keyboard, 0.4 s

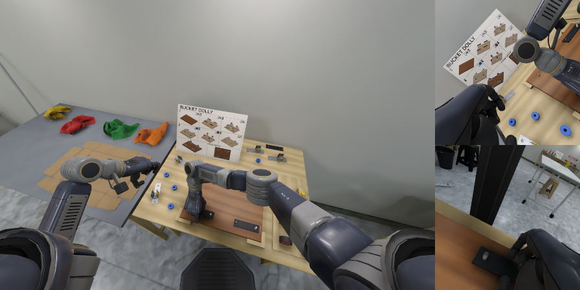R -71 736 212, 22 97 -8, -28 -2 -96, 16, tips 16 25 107, 17 67 109, 6 45 62, -10 43 56, -22 42 51. L -278 538 289, 0 100 0, -57 0 -82, 27, tips 16 -18 106, 16 -76 108, 6 -44 74, -10 -40 66, -21 -39 59. Base. Head 0 49. Camera 758, 0 75 66, 100 0 0

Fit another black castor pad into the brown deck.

R> f5 x15
